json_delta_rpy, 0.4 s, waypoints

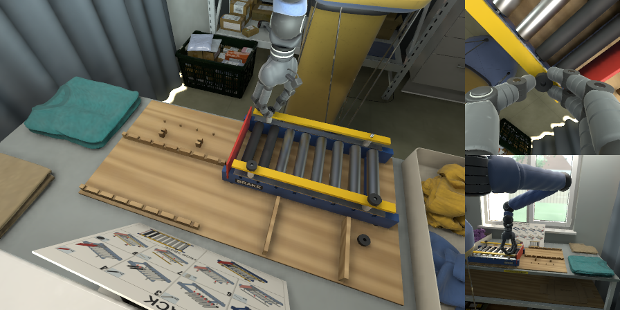R 529 -240 136, 0 0 -100, 66 -75 0, 16, tips 0 -21 176, 15 16 178, -15 19 178. Base. Camera 1105 -225 653, -57 -14 -81, -24 97 0

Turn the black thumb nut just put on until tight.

{"arm": {"position": {"x": 1.0, "y": -0.6, "z": 0.4}, "rotation": {"roll": -0.1, "pitch": -0.1, "yaw": -43.5}, "grip": 0.01, "thumb": {"thumb_x": 0.0, "thumb_y": 20.0, "thumb_z": -8.0}, "index": {"index_x": 0.0, "index_y": -16.4, "index_z": -6.6}, "middle": {"middle_x": 0.0, "middle_y": -16.3, "middle_z": -6.0}}, "base": {"forward": 0.0, "left": 0.1, "turn_left": 0.0}}
